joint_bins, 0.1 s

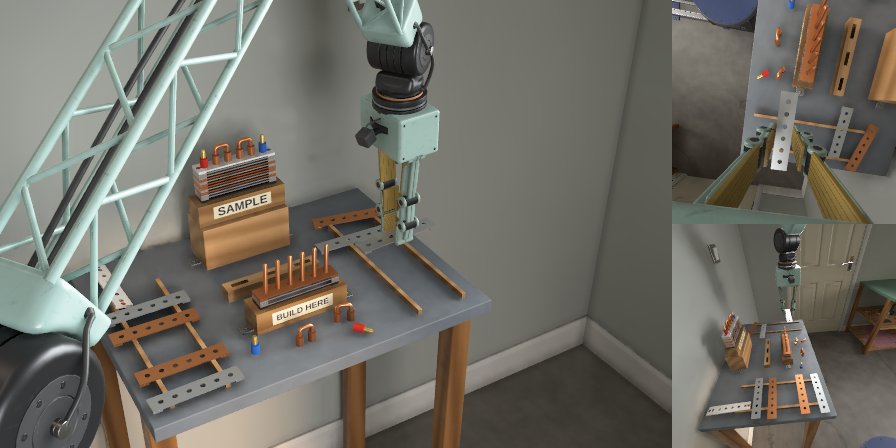R joints 56 54 88 0 37 32, 520 -733 943, 1 -2 -100, 100 3 1, 31. Torso joints 245. Base. Camera -597 18 1795, 74 -41 -53, -49 -87 -1

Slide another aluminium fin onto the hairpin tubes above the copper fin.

125 123 136 128 125 132 32 128 128 128 128
